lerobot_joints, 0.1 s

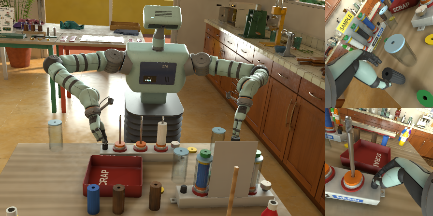R joints 69 83 -67 112 64 -44 104, 576 -256 875, 14 48 -86, 96 -28 0, 0, tips 15 37 103, 15 46 105, 5 37 55. L joints 63 81 -46 105 97 -66 36, 568 295 915, 0 0 -100, -91 41 0, 52, tips 13 -7 105, 20 -71 105, 6 -72 105. Torso joints 175. Base. Camera 1814 -223 1518, -92 14 -37, 13 99 7
{"right_j1.pos": 69.0, "right_j2.pos": 83.4, "right_j3.pos": -67.4, "right_j4.pos": 112.5, "right_j5.pos": 63.8, "right_j6.pos": -43.8, "right_j7.pos": 104.4, "right_grip.pos": 0, "right_thumb_x.pos": 14.5, "right_thumb_y.pos": 37.5, "right_thumb_z.pos": 102.9, "right_index_x.pos": 14.6, "right_index_y.pos": 46.4, "right_index_z.pos": 105.0, "right_middle_x.pos": 5.1, "right_middle_y.pos": 37.2, "right_middle_z.pos": 55.0, "left_j1.pos": 62.9, "left_j2.pos": 80.8, "left_j3.pos": -45.5, "left_j4.pos": 105.0, "left_j5.pos": 97.1, "left_j6.pos": -65.8, "left_j7.pos": 35.5, "left_grip.pos": 64, "left_thumb_x.pos": 12.7, "left_thumb_y.pos": -7.1, "left_thumb_z.pos": 104.6, "left_index_x.pos": 19.6, "left_index_y.pos": -71.2, "left_index_z.pos": 105.3, "left_middle_x.pos": 5.7, "left_middle_y.pos": -71.9, "left_middle_z.pos": 105.3, "t1.pos": 174.6, "forward.pos": 0.0, "left.pos": 0.0, "turn_left.pos": 0.0}

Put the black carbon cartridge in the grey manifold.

{"right_j1.pos": 68.2, "right_j2.pos": 82.6, "right_j3.pos": -67.5, "right_j4.pos": 111.9, "right_j5.pos": 62.6, "right_j6.pos": -43.5, "right_j7.pos": 104.7, "right_grip.pos": 0, "right_thumb_x.pos": 13.5, "right_thumb_y.pos": 41.9, "right_thumb_z.pos": 101.0, "right_index_x.pos": 15.3, "right_index_y.pos": 39.8, "right_index_z.pos": 103.1, "right_middle_x.pos": 5.1, "right_middle_y.pos": 37.2, "right_middle_z.pos": 56.2, "left_j1.pos": 63.1, "left_j2.pos": 80.6, "left_j3.pos": -45.6, "left_j4.pos": 104.7, "left_j5.pos": 97.1, "left_j6.pos": -65.9, "left_j7.pos": 35.4, "left_grip.pos": 64, "left_thumb_x.pos": 12.6, "left_thumb_y.pos": -7.4, "left_thumb_z.pos": 104.6, "left_index_x.pos": 19.6, "left_index_y.pos": -71.4, "left_index_z.pos": 105.3, "left_middle_x.pos": 5.7, "left_middle_y.pos": -72.1, "left_middle_z.pos": 105.3, "t1.pos": 174.3, "forward.pos": 0.0, "left.pos": 0.0, "turn_left.pos": 0.0}
